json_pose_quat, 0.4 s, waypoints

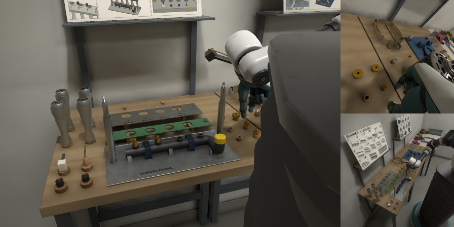R 149 -507 78, 1 0 -100, -40 -92 0, 18, tips 15 24 124, 15 70 125, 7 43 74, -10 40 66, -22 39 59. Base. Camera 162 185 393, 28 -85 -44, -95 -30 -2
{"arm": {"position": [0.149, -0.507, 0.078], "rotation": [0.001, -0.979, 0.205, -0.002], "gripper": 0.018, "thumb": [0.015, 0.024, 0.124], "index": [0.015, 0.070, 0.125], "middle": [0.007, 0.043, 0.074], "ring": [-0.010, 0.040, 0.066], "little": [-0.022, 0.039, 0.059]}, "base": [0.000, 0.000, 0.000]}

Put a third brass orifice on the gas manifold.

{"arm": {"position": [0.118, -0.493, 0.059], "rotation": [0.001, -0.967, 0.256, -0.002], "gripper": 0.017, "index": [0.014, 0.070, 0.125], "ring": [-0.010, 0.041, 0.066], "little": [-0.021, 0.039, 0.059]}, "base": [0.000, 0.000, -0.001]}
